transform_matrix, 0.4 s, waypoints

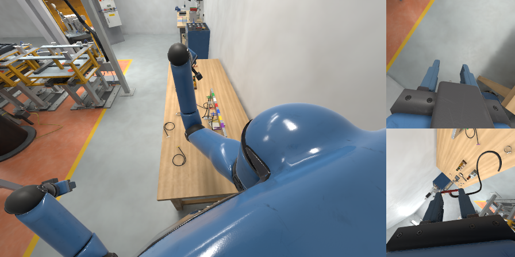R 632 -455 577, 54 -65 -53, 8 67 -74, 34. L 567 300 274, 52 9 -85, -13 -98 -18, 47. Base. Head -38 50. Camera 91 -47 880, 51 -39 -77, -61 -79 0
right matrix: -0.837 0.079 0.542 0.632 -0.357 0.671 -0.649 -0.455 -0.415 -0.737 -0.534 0.577; gripper: 0.034
left matrix: 0.843 -0.127 0.522 0.567 -0.202 -0.975 0.089 0.300 0.498 -0.181 -0.848 0.274; gripper: 0.047
base: 0.000 0.000 0.000
head: -0.662 0.874

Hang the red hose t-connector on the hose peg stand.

right matrix: -0.907 -0.263 0.329 0.632 -0.420 0.519 -0.744 -0.446 0.025 -0.813 -0.581 0.497; gripper: 0.000
left matrix: 0.843 -0.127 0.523 0.567 -0.202 -0.975 0.089 0.300 0.498 -0.181 -0.848 0.274
